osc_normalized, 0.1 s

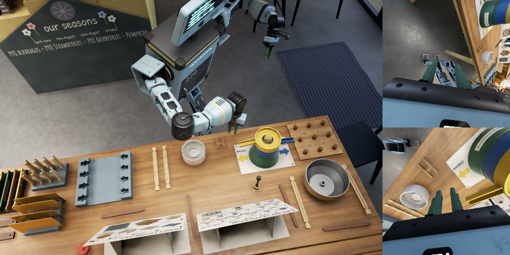R 434 -124 175, 5 -18 -98, 94 34 -1, 20. L 301 406 217, 17 -54 -83, -3 -84 54, 42. Base. Camera 895 -835 1469, -41 38 -83, 76 65 -8

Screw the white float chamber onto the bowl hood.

[-0.082, -0.100, -0.052, 0.035, 0.004, 0.015, 0.63, 0.000, 0.000, 0.000, 0.000, 0.000, 0.000, 0.23, 0.000, 0.000, 0.000]
